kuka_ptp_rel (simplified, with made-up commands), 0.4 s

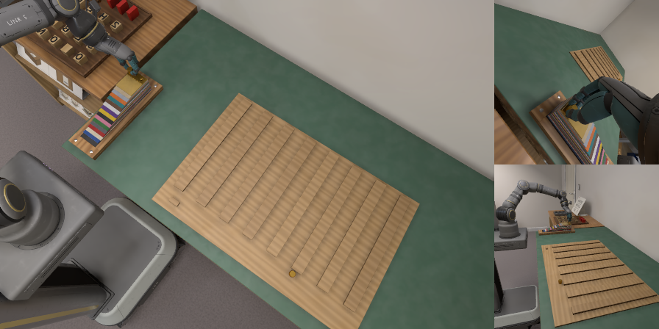R joints -58 46 -56 81 0 69 90, 530 75 947, 0 1 -100, 21 -98 -1, 8, tips 12 30 105, 18 49 106, 3 52 105. Torso joints 511. Base. Camera 246 -505 1702, 30 17 -94, 58 -81 4

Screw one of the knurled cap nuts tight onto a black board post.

PTP_REL {A1 12.05, A2 10.21, A3 1.18, A4 -20.85, A5 9.54, A6 23.22, A7 18.65}
GRIP(0.0)
